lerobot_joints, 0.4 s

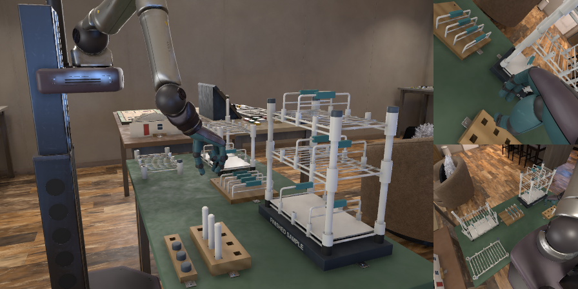R joints 61 69 -10 85 -105 -47 40, 351 -413 193, 1 0 -100, 98 21 0, 27, tips 15 25 124, 24 68 126, 7 68 126, -10 40 66, -22 39 60. Torso joints 888. Base. Camera 83 -1282 481, 31 92 -23, 95 -32 -1
{"j1.pos": 61.2, "j2.pos": 68.9, "j3.pos": -9.5, "j4.pos": 84.7, "j5.pos": -104.6, "j6.pos": -46.8, "j7.pos": 39.7, "grip.pos": 28, "thumb_x.pos": 15.2, "thumb_y.pos": 25.5, "thumb_z.pos": 124.4, "index_x.pos": 23.9, "index_y.pos": 67.7, "index_z.pos": 125.7, "middle_x.pos": 6.7, "middle_y.pos": 67.8, "middle_z.pos": 125.6, "ring_x.pos": -9.8, "ring_y.pos": 40.2, "ring_z.pos": 66.0, "little_x.pos": -21.6, "little_y.pos": 39.1, "little_z.pos": 59.6, "t1.pos": 887.9, "forward.pos": 0.0, "left.pos": 0.0, "turn_left.pos": 0.0}

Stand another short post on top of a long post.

{"j1.pos": 67.5, "j2.pos": 81.6, "j3.pos": -13.1, "j4.pos": 64.9, "j5.pos": -107.4, "j6.pos": -51.9, "j7.pos": 47.5, "grip.pos": 29, "thumb_x.pos": 15.3, "thumb_y.pos": 25.6, "thumb_z.pos": 124.4, "index_x.pos": 23.9, "index_y.pos": 68.3, "index_z.pos": 125.6, "middle_x.pos": 6.8, "middle_y.pos": 68.4, "middle_z.pos": 125.6, "ring_x.pos": -9.9, "ring_y.pos": 40.1, "ring_z.pos": 66.0, "little_x.pos": -21.0, "little_y.pos": 39.1, "little_z.pos": 59.0, "t1.pos": 887.0, "forward.pos": -0.1, "left.pos": -0.1, "turn_left.pos": 0.0}
